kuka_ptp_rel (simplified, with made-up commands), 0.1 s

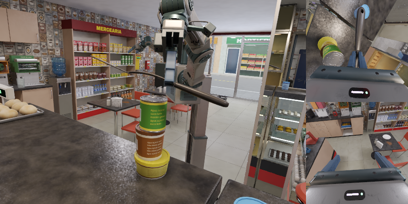R joints 41 111 127 71 -95 -113, 390 -566 341, 61 -62 -50, -71 -70 1, 110. L joints -28 122 23 -60 75 109, 421 977 281, 16 49 -86, 26 82 52, 8. Torso joints 888. Camera 537 1405 337, -18 -95 -24, -98 17 5

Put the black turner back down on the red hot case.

L: PTP_REL {A1 -1.91, A2 1.05, A3 -0.93, A4 2.95, A5 0.70, A6 -4.07}
L: GRIP(0.2)
